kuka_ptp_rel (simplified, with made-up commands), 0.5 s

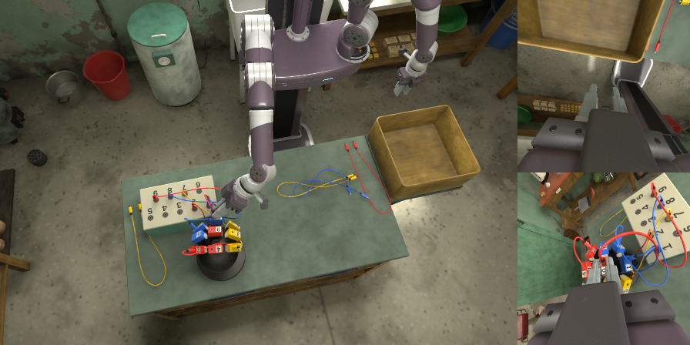R joints 9 31 55 37 120 -50 -45, 592 -423 312, 22 -71 -67, -91 11 -40, 11. L joints 52 -11 57 113 2 23 -54, 210 373 251, 0 -2 -100, -1 -100 2, 26. Torso joints 846. Base. Camera 974 -369 1446, -40 9 -91, 20 98 1

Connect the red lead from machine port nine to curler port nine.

R: PTP_REL {A1 0.57, A2 7.15, A3 -4.04, A4 -3.99, A5 0.42, A6 -1.72, A7 -1.59}
R: GRIP(0.3)
L: PTP_REL {A1 0.12, A2 0.22, A3 -0.52, A4 0.41, A5 0.06, A6 -0.12, A7 -0.18}
